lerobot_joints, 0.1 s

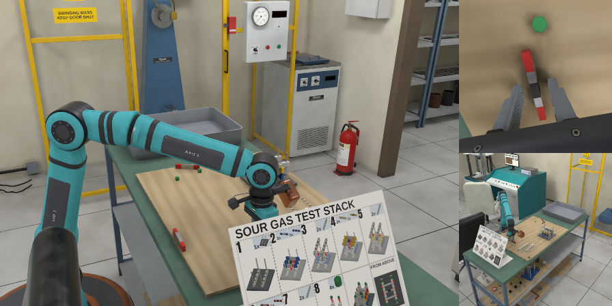R joints -15 10 95 0 75 -38, 729 174 35, 0 0 -100, -80 61 0, 34. Base. Camera 1065 -829 758, -37 84 -39, 92 40 1
{"j1.pos": -14.7, "j2.pos": 9.7, "j3.pos": 95.1, "j4.pos": -0.3, "j5.pos": 75.0, "j6.pos": -38.0, "grip.pos": 31, "forward.pos": 0.0, "left.pos": 0.0, "turn_left.pos": 0.0}

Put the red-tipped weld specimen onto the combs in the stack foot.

{"j1.pos": -14.7, "j2.pos": 9.8, "j3.pos": 95.0, "j4.pos": -0.3, "j5.pos": 75.1, "j6.pos": -37.9, "grip.pos": 0, "forward.pos": 0.1, "left.pos": -0.1, "turn_left.pos": 0.0}
